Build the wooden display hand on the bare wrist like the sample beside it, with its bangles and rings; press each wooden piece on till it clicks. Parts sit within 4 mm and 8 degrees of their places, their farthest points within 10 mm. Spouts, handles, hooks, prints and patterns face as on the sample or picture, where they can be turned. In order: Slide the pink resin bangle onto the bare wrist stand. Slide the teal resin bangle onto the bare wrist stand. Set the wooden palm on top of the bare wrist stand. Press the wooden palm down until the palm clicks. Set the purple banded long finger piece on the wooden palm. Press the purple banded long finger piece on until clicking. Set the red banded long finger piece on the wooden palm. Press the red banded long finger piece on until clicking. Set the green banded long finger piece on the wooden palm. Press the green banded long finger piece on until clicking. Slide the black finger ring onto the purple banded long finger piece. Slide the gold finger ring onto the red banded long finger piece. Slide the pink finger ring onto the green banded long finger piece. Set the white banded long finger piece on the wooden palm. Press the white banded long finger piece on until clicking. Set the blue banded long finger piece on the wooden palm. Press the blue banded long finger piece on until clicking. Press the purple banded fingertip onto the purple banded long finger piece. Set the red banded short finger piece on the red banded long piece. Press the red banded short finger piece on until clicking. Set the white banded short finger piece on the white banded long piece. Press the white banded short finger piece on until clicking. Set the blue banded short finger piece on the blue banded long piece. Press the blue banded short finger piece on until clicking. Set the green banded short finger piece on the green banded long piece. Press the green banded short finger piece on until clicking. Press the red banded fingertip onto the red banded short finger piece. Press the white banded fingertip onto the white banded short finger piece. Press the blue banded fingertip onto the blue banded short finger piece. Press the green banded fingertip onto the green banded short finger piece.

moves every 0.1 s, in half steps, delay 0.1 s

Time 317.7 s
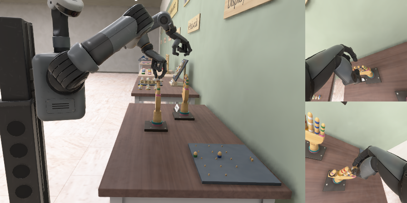C513 R508530540499600500593501464006t516537623i525560624m506559624r486543556e487473457 L541506571500600500406500467014t517475607i526432610m506456575r487460567e441492590

R500506494t502514495
R499508499m500494498
R500510500
R500512500
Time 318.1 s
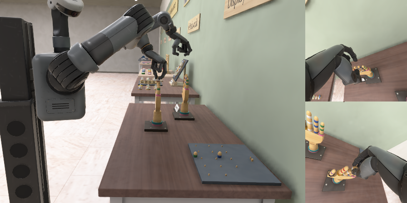C513 R508531540500600500593500464005t516538623i525560624m506559624r486543556e487473457 L541505570500600500406500467014t517475607i526432610m506456575r487460567e441492590

hold
hold
R499512501t503521492i499489496m500489495r500499501
R499516501t504529487i499485494m500485493
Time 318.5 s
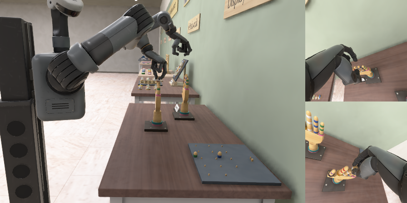C513 R508531540500600501593500464005t516538623i525560624m506559624r486543556e487473457 L541505570500600500406500467014t517475607i526432610m506456575r487460567e441492590

R499520501i499484494
R499526501t505529486e499502504
R499532501m500484492r500501499
R499536501
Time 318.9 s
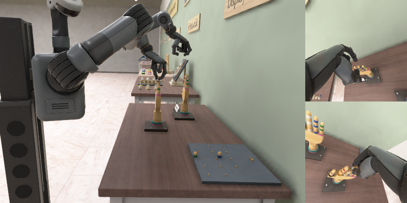C513 R508532539501600501593500464003t515540622i525560624m506559625r487542557e487473457 L540505570500600500406500467014t517475607i526432610m506456575r487460567e441492590

R500536503
R500536503
hold
hold
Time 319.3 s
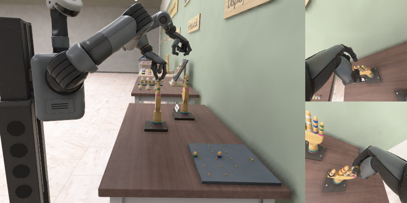C513 R508532539501600502593499464003t515541622i525560624m506561625r486543556e487473457 L540505570500600500406500467014t517475607i526432610m506456575r487460567e441492590

R500538503
R500540503
R500540503
hold
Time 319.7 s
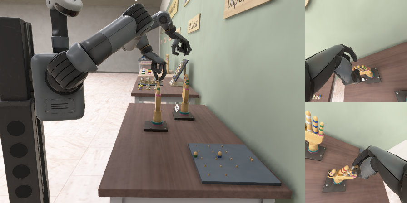C513 R508533539501600502593499464003t515542622i525561624m506561626r486543556e487473457 L540505570500600500406500467014t517475607i526432610m506456575r487460567e441492590

hold
R500522503t503514495i499492498m500491496
R500506503t501500500i500499500m500499500
R500502503t500499500i500501500m500501500
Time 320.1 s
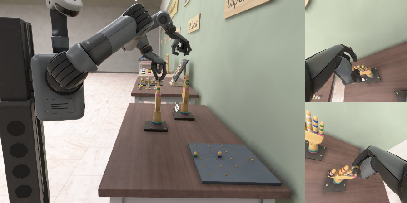C513 R508533539500600501593500464004t515541622i525561625m506562626r486543556e487473457 L540505570500600500406500467014t517475607i526432610m506456575r487460567e441492590

R500502500t500499500i500501500m500502500
R499500499t500499500i500502500m500502500
R499496499t500498500i500503500m500503500
R500480500t500496499i500504499m500504499
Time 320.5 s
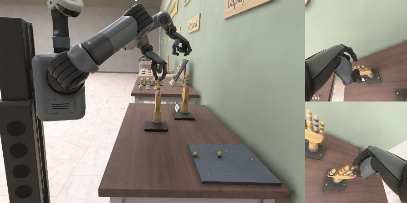C513 R508532540500600500593501464008t515539622i525563625m506564626r486543556e487473457 L541505571500600500406500467014t517475607i526432610m506456575r487460567e441492590

R500464497t502500500i500497499m500494497r501497510
R500468497t504513496i499489497m500487495r500497508
R499484499t505525491i499484496m500482493r500499504
R500494500t500497502i500500501m500499501r500500504
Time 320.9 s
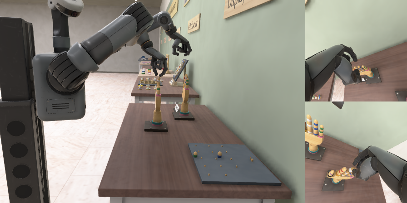C513 R508526539500600500593501464000t517543621i525558623m506557623r487540564e486471456 L541505570500600500406500467014t517475607i526432610m506456575r487460567e441492590

Rt499493504i500501502m500500503
Rt499493504i500499501
R500502500t500499502i500497501m500497501
R500506500t500503500i500495500m500496500
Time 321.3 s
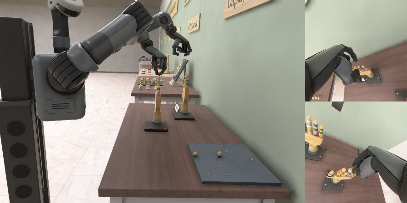C513 R508526539499600500593501464000t517540623i524558624m506555625r487540567e486471456 L541506571500600500406500467014t517475607i526432610m506456575r487460567e441492590

R500510500t500503500i500495500
R500512500t501507498i500496499m500497499
R499514499t502518493i499491496m500492495r500500497
R499516499t503522490i499489495m500490494
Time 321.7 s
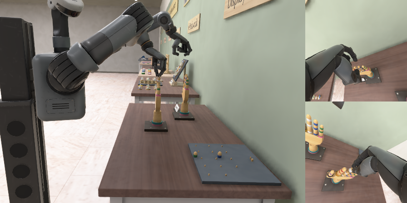C513 R508528539499600500593501464000t517542623i524554625m506552625r487540567e486472456 L541506571500600500406500467014t517475607i526432610m506456575r487460567e441492590

R500518500t502513495i499493497m500494497r500500497
R500518500t501503499i500498499m500499500r500500497
R500518500t500501500i500499500m500500501r500500497e499500501
Rt500501499i500499500r500500497
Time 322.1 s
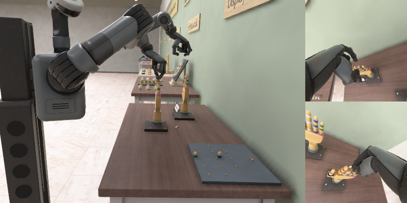C513 R508532539499600500593501464000t517544623i524554624m506551624r487540563e487473457 L541506571500600500406500467014t517475607i526432610m506456575r487460567e441492590

Rr500501498
R499500499t500502499m500499499
Rr500501500
hold
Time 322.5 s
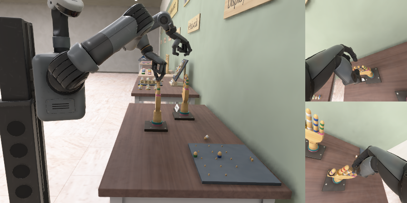C513 R508533539500600500593501464000t517543623i524554625m506551624r487541560e487473457 L541506571500600500406500467014t517475607i526432610m506456575r487460567e441492590

Rr500500501
hold
Ri500498499
hold
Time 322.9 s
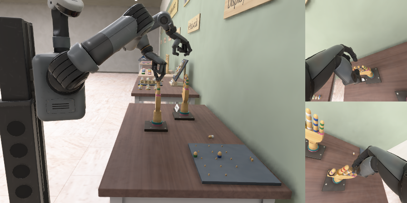C513 R508533539499600500593501464000t517543623i524554625m506551624r487541561e487473457 L541506571500600500406500467014t517475607i526432610m506456575r487460567e441492590

hold
R500482500
R500464500
R500458500t500496501i500504501m500505501r500499501
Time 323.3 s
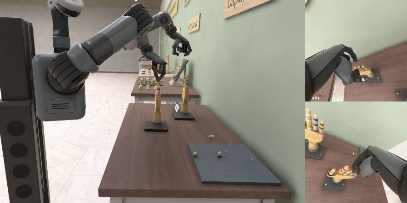C513 R508530539500600500593500464000t517543623i524554624m506551624r487541561e486472456 L541506571500600500406500467014t517475607i526432610m506456575r487460567e441492590

R501462496t499484501i501514501m500512500r500499504
R513468482500494500500t500480501i502518501m500522501r500499505
R525476466500488500500t500479500i501514499m500520500
R539488446500484500500i501510499m500513500
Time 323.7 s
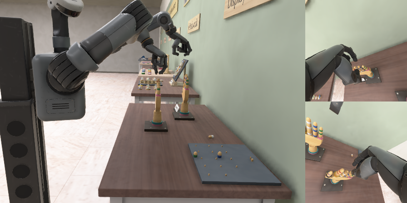C513 R510523537500600500595500467023t516528624i525568626m506566625r487540565e487470451 L541506571500600500406500467014t517475607i526432610m506456575r487460567e441492590

R551498430500480500500r500500501e522496414
R556504424500476500500t500498500
R557508422501474499500
R555510425501476499500
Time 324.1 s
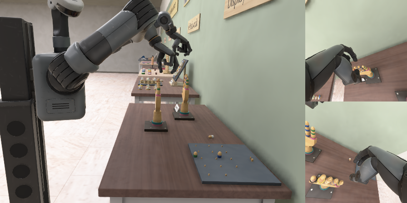C513 R521522522500600500599500483040t516518624i526575624m506575624r487540566e492471431 L541506571500600500406500467014t517475607i526432610m506456575r487460567e441492590

R548510433500478500500
R539510449500484500500
R527508465500492500500e497506462
R515504481500496500500
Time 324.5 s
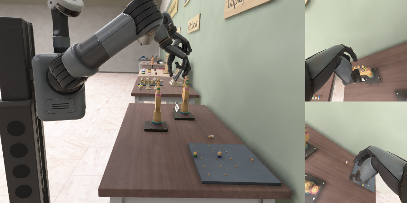C513 R531524509500600501600500497040t516518624i526575624m506575624r487540566e493474416 L541506570500600500406500467014t517475607i526432610m506456575r487460567e441492590

hold
hold
hold
hold
Rt500497500i500505501m500496498
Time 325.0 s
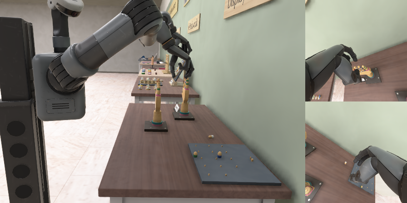C513 R532525507500600501600500499040t516518624i526575624m506575624r487540566e492474415 L541506571500600500406500467014t517475607i526432610m506456575r487460567e441492590

Rt500487501i501514502m500483488
Rt500477500i502521501m500471469
Rt500473498i502525498m500475459
Rt501480497m500486464
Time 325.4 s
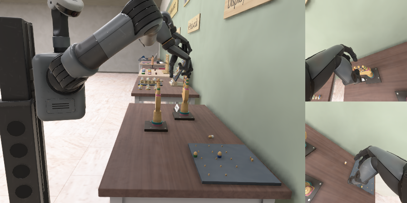C513 R532525507500600501600500499057t516498624i528596626m506547596r487540566e492474415 L541506571500600500406500467014t517475607i526432610m506456575r487460567e441492590

Rm500497481
Rm500499492
hold
R499500499t500506501i500499500
R502496489496496499500t500513502i500494501
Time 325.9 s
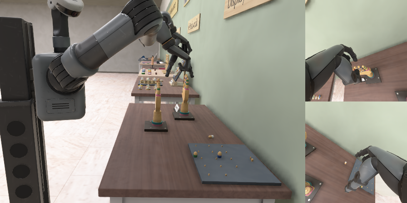C513 R532525507500600501600500499070t517488622i529605624m506544576r487540566e492474415 L541506571500600500406500467014t517475607i526432610m506456575r487460567e441492590

R510494474493490499500t500516499i499488501
R521496459490482499500t500514494i499485499
R533502449487476496500t500513488i499487495
R546510450485472492500t500512486i499488489
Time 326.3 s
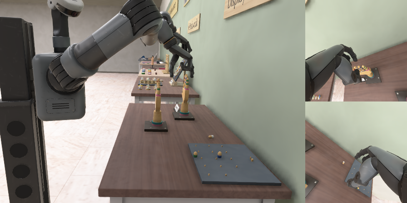C513 R536524501501600494600499509044t517506620i528590624m506544575r487540566e492476409 L541506571500600500406500467014t517475607i526432610m506456575r487460567e441492590

R551522460485470492500t500511490i499489486
R553532475485470492500t500511495i499490489
R552538485485470489500t500509498i499490494e505516491
R549542494485468489500t500505499i499491498
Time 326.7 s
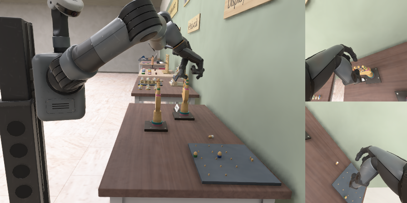C513 R547529493510598484595496531023t517520608i527576610m506544575r487540566e492480404 L541506570500600500406500467014t517475607i526432610m506456575r487460567e441492590

R544542499487468488500i500495500
R538546505490470488500i500497500
R537548507490470488500
R534548510488468486500
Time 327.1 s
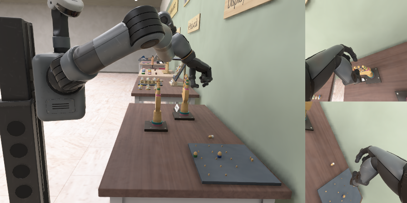C513 R557539493522595478584492554016t518523607i526569609m506544575r487540566e495486404 L541506571500600500406500467014t517475607i526432610m506456575r487460567e441492590

R532550513489468485500t500501500i500496499m500500499
R530550514492468485500t500499500i500499500
R529550513492468485500t500501500i500498500e511524502
R526550513492470485500i500502500e511526502
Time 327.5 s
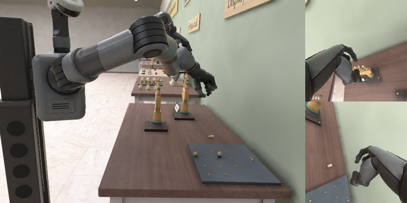C513 R565550496538590478567489573015t518524607i526567609m506544575r487540566e498491405 L541506571500600500406500467014t517475607i526432610m506456575r487460567e441492590

R525552512494470483500e511532500
R523556513496468483500
R523556513496468483500
R522560512496468483500
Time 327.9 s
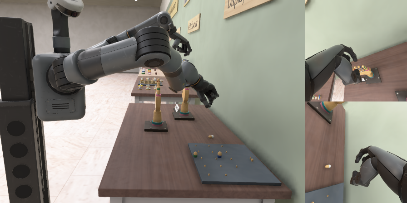C513 R571561500553583485546486588015t518525607i526568609m506544574r487540566e501500405 L541506571500600500406500467014t517475607i526432610m506456575r487460567e441492590

R520562513496468483500
R518564513499468483500
R515568511501468482500
R513572507502470483500
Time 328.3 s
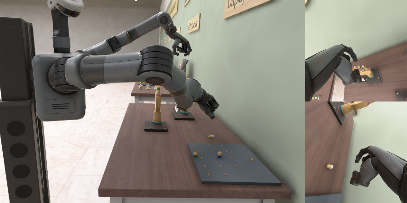C513 R575575503566575498522484596015t518525607i526568609m506544574r487540566e503515404 L541506571500600500406500467014t517475607i526432610m506456575r487460567e441492590

R510572507502472486500
R504564504501476487500
R503550500501482490500
R501528499503490494500
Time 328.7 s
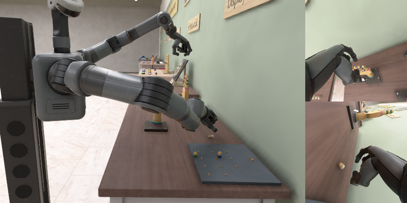C513 R578589505572568512501482598015t518525607i526568609m506544574r487540566e501534402 L541506571500600500406500467014t517475607i526432610m506456575r487460567e441492590

R499510499
hold
hold
hold
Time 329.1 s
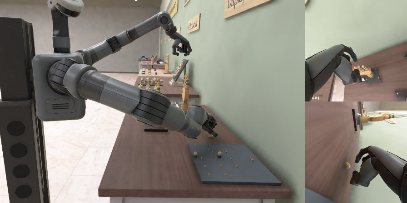C513 R578592505573567515498481598015t518525607i526568609m506544574r487540566e500537401 L541506571500600500406500467014t517475607i526432610m506456575r487460567e441492590

R500502503
R500504503
R499506504
R499508504
R497510503
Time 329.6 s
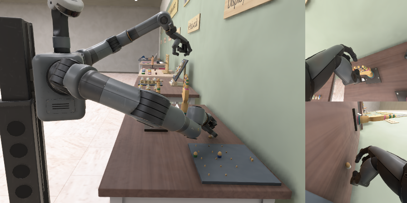C513 R578593505573567514498481598015t518525607i526568609m506544574r487540566e500539402 L541506571500600500406500467014t517475607i526432610m506456575r487460567e441492590

R497510503
R499510501
R500512500
R500512500
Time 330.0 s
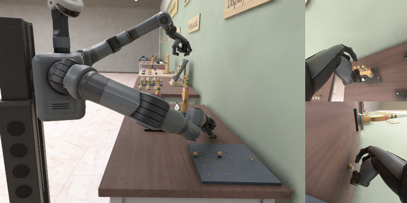C513 R577595506573567514498481598015t518525607i526568609m506544574r487540566e500541403 L541506571500600500406500467014t517475607i526432610m506456575r487460567e441492590

R500510500
R500510500
R500510500
R500508500
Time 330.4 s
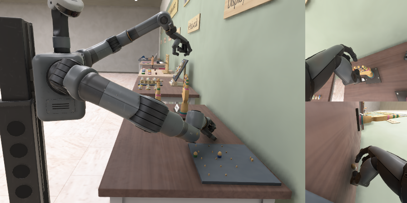C513 R577598506573567514498481598015t518525607i526568609m506544574r487540566e499543403 L541506571500600500406500467014t517475607i526432610m506456575r487460567e441492590

R500508500
R499508499
R500500500
R500498500
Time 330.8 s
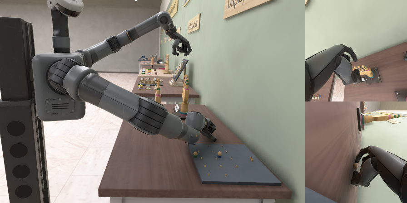C513 R577599506573567514498481598014t516525607i526568609m506544574r487540566e499544404 L541505571500600500406500467014t517475607i526432610m506456575r487460567e441492590

hold
hold
hold
hold
R500500500497500500500t500502500i500498500
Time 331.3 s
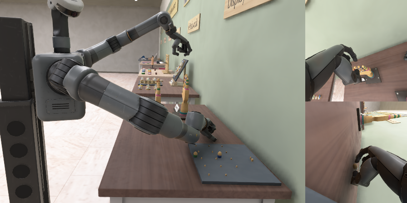C513 R577598506573567514498481598015t517525607i526568609m506544574r487540566e499544403 L541506571500600500406500467014t517475607i526432610m506456575r487460567e441492590

Rt500505500i500496500
R500500500i499496500
Ri500496500
Ri500496500
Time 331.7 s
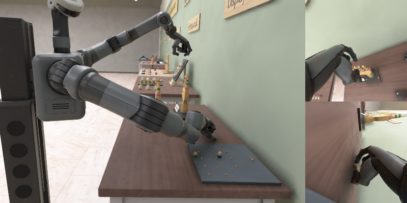C513 R577599506573567514498482598009t517529607i526565609m506544574r487540566e499543404 L541506571500600500406500467014t517475607i526432610m506456575r487460567e441492590

Ri500496500
R499502501t500501500i500496500
Rt500502500i500496500
R499500499t500503500i500496500
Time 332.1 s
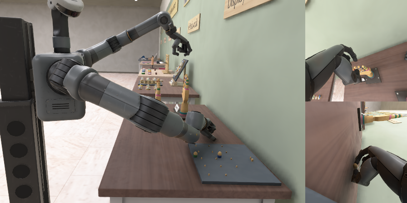C513 R577599506573567514498482598005t517530607i525560609m506544574r487540566e499543404 L541506571500600500406500467014t517475607i526432610m506456575r487460567e441492590

Rt500503500i500495500
Rt500499500i500499500
Rt500502499i500498499m500500499r500500499
Rt501504498i500497498m500500497r500500497
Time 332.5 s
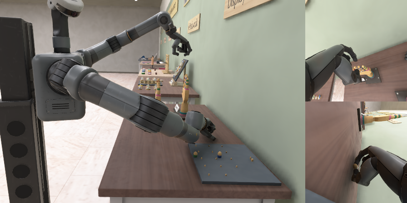C513 R577598506573567514498482598004t517531608i525558609m506544574r487540566e499543404 L541506571500600500406500467014t517475607i526432610m506456575r487460567e441492590

Rt501504498i500498498
R500498500t501503499i500497499m500500497r500500497
R500494500t500502500m500500497r500500497
R500490500m500500497
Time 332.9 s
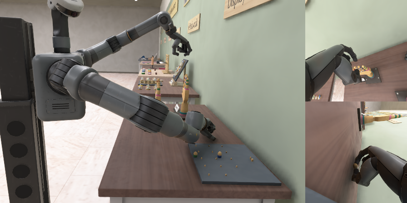C513 R577598506573567514498482598002t518532607i525558609m506544571r487540563e499542403 L541506571500600500406500467014t517475607i526432610m506456575r487460567e441492590

R500488500r500501498
R501482501500502503500
R500476500500506506500
R500474494499514513500
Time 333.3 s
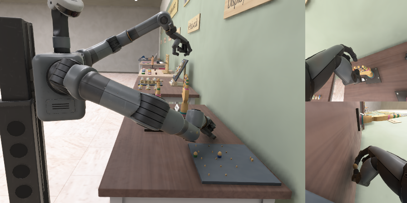C513 R577595506572568513500482598003t517532608i525558609m506544569r487541561e501537403 L541506571500600500406500467014t517475607i526432610m506456575r487460567e441492590

R502476489498520520500
R503478481497524524500
R502484477498526526500
R500486479501526525500
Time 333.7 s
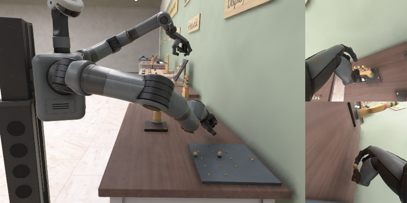C513 R577591502562578501517485597003t517532608i525558609m506544569r487541561e504521406 L541506571500600500406500467014t517475607i526432610m506456575r487460567e441492590

R498490479501526525500i500498499
R496490480503526527500
R496490480504526525500t501503499
R495492482505526527500t501502499
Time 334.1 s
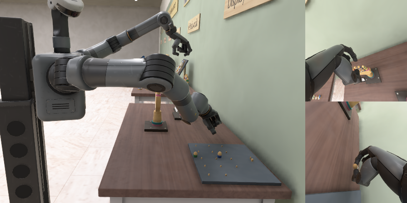C513 R576589497545589492538489592002t517532608i525558609m506544569r487541561e504510409 L541506571500600500406500467014t517475607i526432610m506456575r487460567e441492590

R495494482507526525500
R489496485507526525500
R489498485508526524500
R488498489511526524500
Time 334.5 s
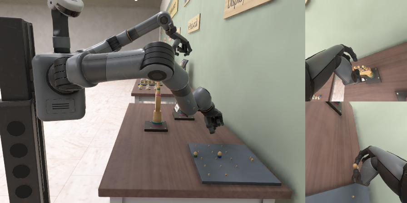C513 R574589493525596490557494582002t517532607i525558609m506544569r487541561e504504410 L541506571500600500406500467014t517475607i526432610m506456575r487460567e441492590

R484500491511524524500
R483500492512524522500e497486500
R481502497514526523500
R482504499515526522500
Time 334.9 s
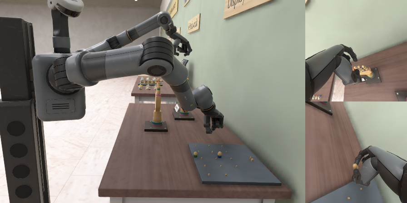C513 R570589491506600496573498569003t517532607i525558609m506544569r487541561e503501409 L541506571500600500406500467014t517475607i526432610m506456575r487460567e441492590

R483504501515526519500
R483506501515526519500
R482506505518524519500
R482508508519524518500
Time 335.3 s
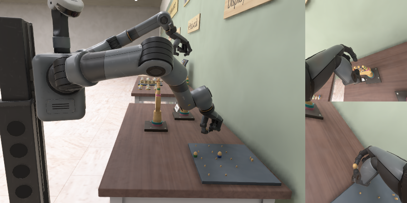C513 R565590492491599509585504553003t517532607i525558609m506544569r487541561e503503406 L541506571500600500406500467014t517475607i526432610m506456575r487460567e441492590

R482508508519526518500
R483512506519526518500
R483514509522524515500
R482518508520524513500
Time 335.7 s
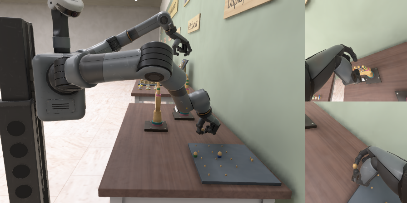C513 R561592495481595526593509536003t517532607i525558609m506544569r487541561e502508403 L541506571500600500406500467014t517475607i526432610m506456575r487460567e441492590

R486520506519522512500
R492524503515516508500
R496526502510510504500
R499516501
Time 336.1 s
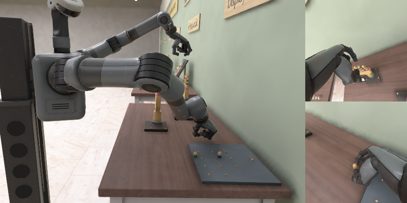C513 R559597496479589541596512524003t517532607i525558609m506544569r487541561e501515399 L541506571500600500406500467014t517475607i526432610m506456575r487460567e441492590

hold
R500498500
hold
hold
hold
